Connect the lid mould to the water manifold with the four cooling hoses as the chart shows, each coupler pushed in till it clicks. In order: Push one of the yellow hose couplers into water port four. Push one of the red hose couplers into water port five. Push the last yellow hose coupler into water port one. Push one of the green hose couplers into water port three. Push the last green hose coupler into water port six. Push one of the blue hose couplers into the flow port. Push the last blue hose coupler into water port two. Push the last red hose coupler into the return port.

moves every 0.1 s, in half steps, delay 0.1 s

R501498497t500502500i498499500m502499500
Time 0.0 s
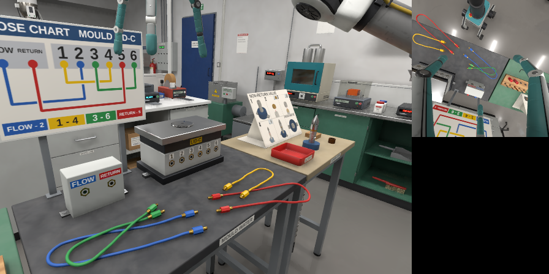C519 R479497362500600500418500443175t500404700i583548700m417548700e560464385

Rt500507500i493496501m507496501
Rt500525505i477487506m523487506
Rt500530506i474485506m526485506
Rt500530504i474485504m526485504
Rt500526501i474485502m526485502
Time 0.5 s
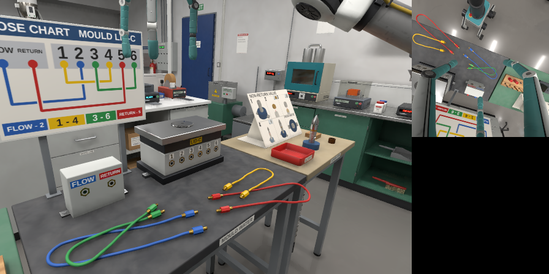C519 R479497362500600500418500443121t500433705i558534705m442534705e560464385

Rt500520499i474485500m526485500
Rt500516498i474485498m526485498
Rt500512497i475485496m525485496
Rt500511496i477487494m523487494
Rt500509496
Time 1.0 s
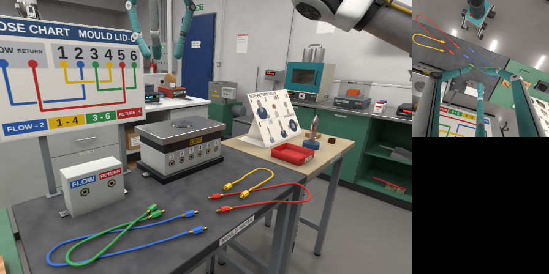C519 R479497362500600500418500443045t500462703i521512704m479512704e560464385

hold
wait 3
R503498497
R505496496
hold
hold
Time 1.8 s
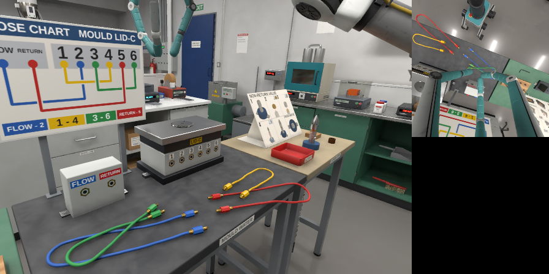C519 R479497362500600500418500443016t500471699i506504700m494504700e560464385

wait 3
R499498498501498502500
R496498500504494505500
R490496502508490510500
R486494503512486512500e509490507
R482492503516482517500e510484509
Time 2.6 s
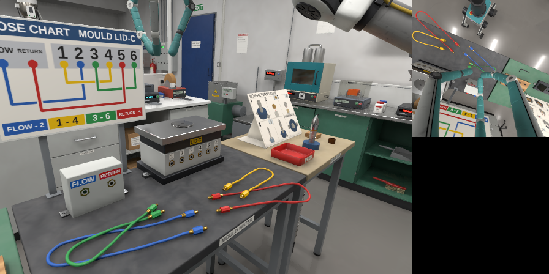C519 R479497362498600502419499441016t500471699i506504700m494504700e560463385

R476490504519476520500e513484510
R471490503524472522500e515484511
R467488503527466523500e518482512
R465486504532460526500e522478517
R463486500537452526500e527476519
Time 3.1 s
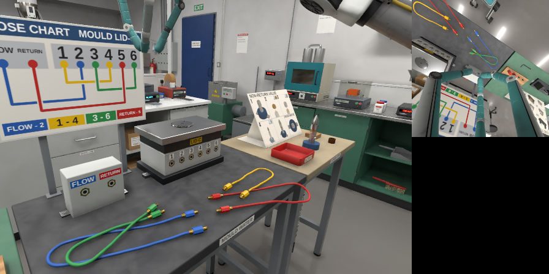C519 R473495364484598513429498429016t500471699i506504700m494504700e563460387

R464486496541446526500e530474520
R464488491547438524500e533472521
R468494485550432522500e533472523
R474498478555426518500e538468523
R480508472560420514500e543468526
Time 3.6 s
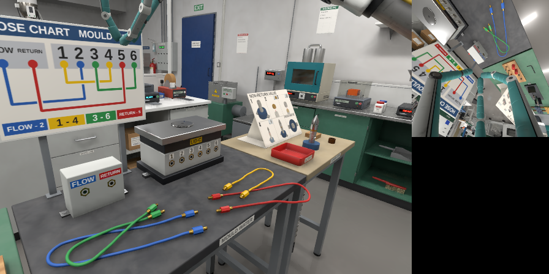C519 R463492365459586529460511409016t500471699i506504700m494504700e569454391

R487514462564414513500e547466526
R492518454566408514500e553470534
R494512444566402518500e558480545
R494492438559402528500e557494559
R492464434548408537500e553514571
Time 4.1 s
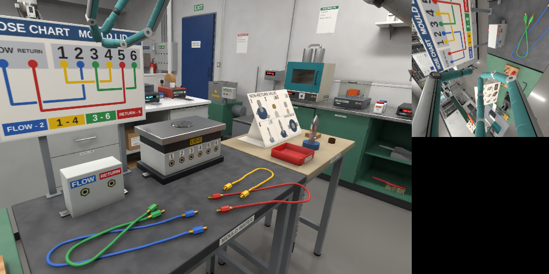C519 R457493356428563527519556419016t500471699i506504700m494504700e579447396

R495436435534416545500e547532578
R501416439525424550500e543548582
R511406448521432552500e541558583
R525406455522438554500e538568582
R540414462524442553500e540576581
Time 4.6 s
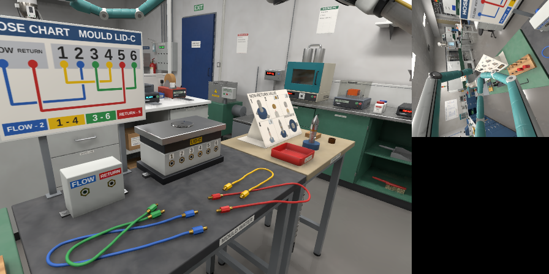C519 R455479341406533490534584457016t500471699i506504700m494504700e589452411

R556430468528444551500e541582578
R571454473531446548500e544586575
R580480480536448546500e547588572
R586510484543452541500e549590566
R589538491548456538500e551592561
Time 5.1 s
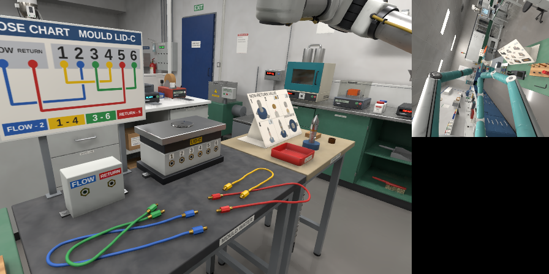C519 R468464332411505455512598487016t500471699i506504700m494504700e598466426

R591566495552460532500
R587592505557464528500
R581618514559468523500e554592542
R575636525561470518500e556588537
R569654536564476513500e557586533
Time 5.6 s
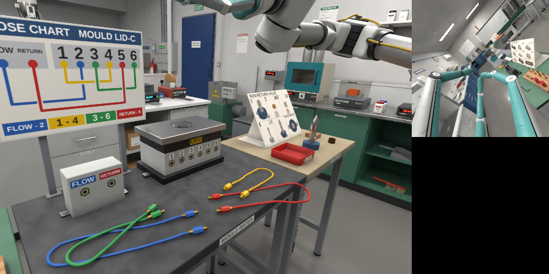C519 R487476330424506435489597522016t500471699i506504700m494504700e609483437

R563666548566480507500
R556674557566484503500e559572521
R552676567566486499500e557568518
R547676578566490497500e555570514
R547672587564494493500e557562511
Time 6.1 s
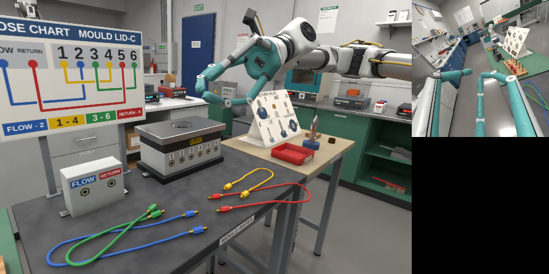C519 R503515341434534433473573563016t500471699i506504700m494504700e621498443

R547664593561496490500e554552506
R544656596558498489500e551546503
R543644599555500486500e548540502
R543632599552502485500e546536501
R544618596548504485500e543532500
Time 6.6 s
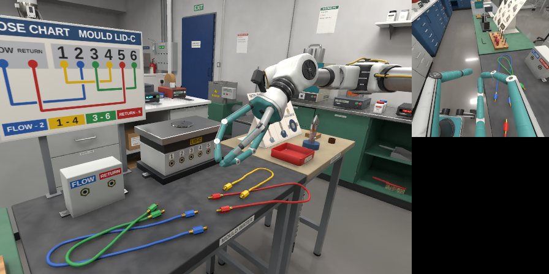C519 R513553363438562452473541587016t500471699i506504700m494504700e633510444

R542604591544504486500e540526498
R541592585540506486500e536522498
R538578577536506487500e533520497
R535564568530506488500e529518497
R530552557526504489500e523514497
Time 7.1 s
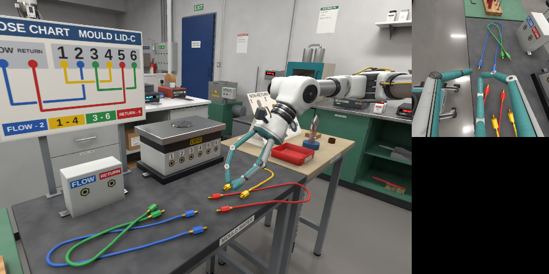C519 R522576385443579476479514597016t500471699i506504700m494504700e641516444

R526540548520504492500e520512496
R519530535517502493500e516510498
R514518523511502495500
R506510510
R503504503
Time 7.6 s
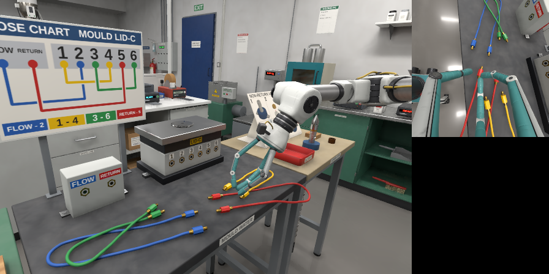C519 R527585396447584489481501598016t500471699i506504700m494504700e644519444

hold
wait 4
R498498496
R496498495
hold
hold
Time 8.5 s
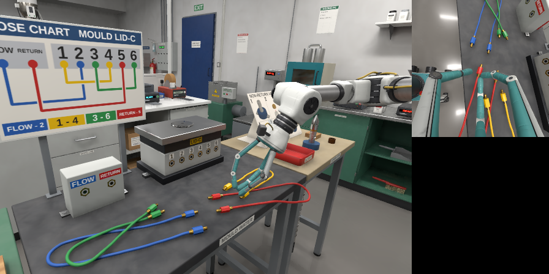C519 R528586397448585490482500598016t500471699i506504700m494504700e644519444

hold
hold
R496510502502500499500
R490522506
R484540513502498499500
R481552517
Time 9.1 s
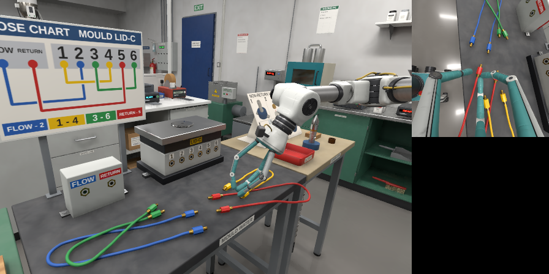C519 R527588397448585490482500598016t500471699i506504700m494504700e644520444

R485556515
R490554508
R494546502
R497540499
R499530498
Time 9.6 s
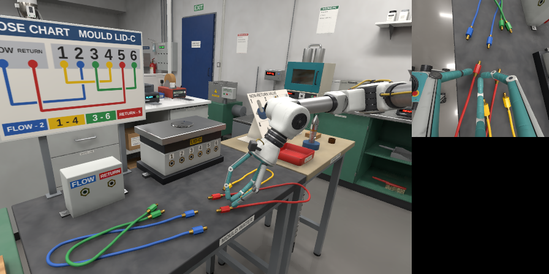C519 R524599400448585490481500598016t500471699i506504700m494504700e642526442

R499522498
hold
hold
hold
hold
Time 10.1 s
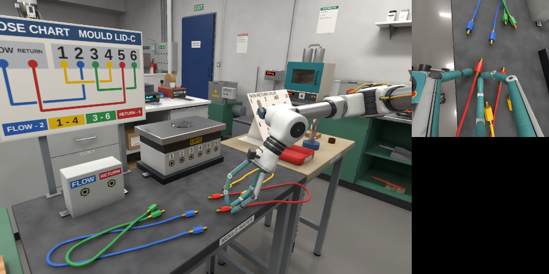C519 R524604400448585490481500598016t500471699i506504700m494504700e642528442

Rt500506502
hold
Rt500507502
Rt500510500
Rt500512499
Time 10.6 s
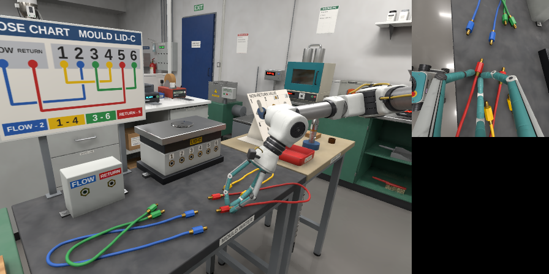C519 R524604400448585490481500598012t500477701i506504700m494504700e642528442

Rt500513498i499499500
Rt500514497i498497499
Rt500515496i497493498
Rt500517494i497489497
Rt500517493i496484495
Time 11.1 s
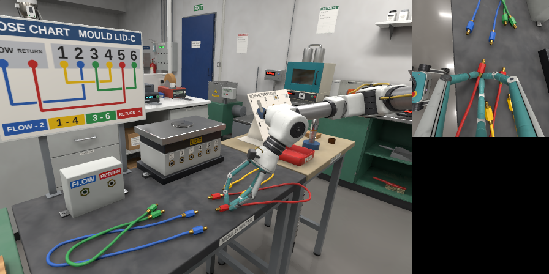C519 R524604400448585490481500598008t500488701i507508701m494507700e642528442

Ri494482494
Rt500517494i491481494
hold
hold
R501494497
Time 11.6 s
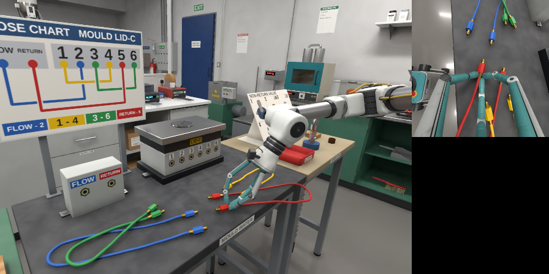C519 R524604400448585490481500598006t500490700i505506700m494508700e642528442

R501488497t500507498i501495499
R501474497t500511497i501493498
R498464496t500514496i502491498
R498460496t500515495i502488498
R498466496t500517494i501486498
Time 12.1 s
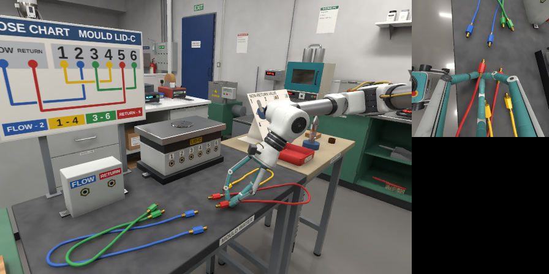C519 R524600400448585490481500598006t500490701i506506699m494508700e642527442

Ri499485498m500495499
R499488498
hold
hold
hold
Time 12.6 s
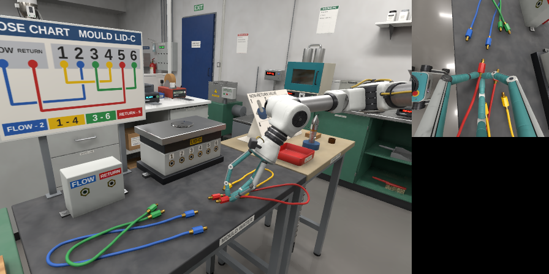C519 R524596400448585490481500598006t500490701i506506700m494508700e642525443

R490498496500502500500
R476498495500508500500
R454498493500516500500
R436500492500522500500
R423500493502526499500e416502496
R422504493502528499500
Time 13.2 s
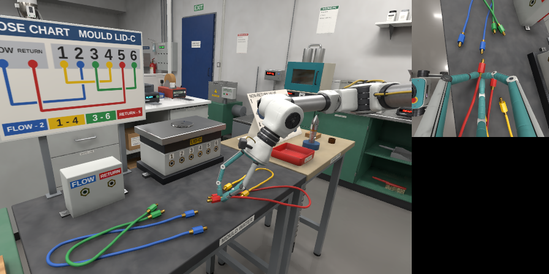C519 R516597400447585495490500600006t500490701i506506700m494508700e635526443

R435512494502524499500
R454520493500518500500
R474526495
R490526498
R497522499501502502500
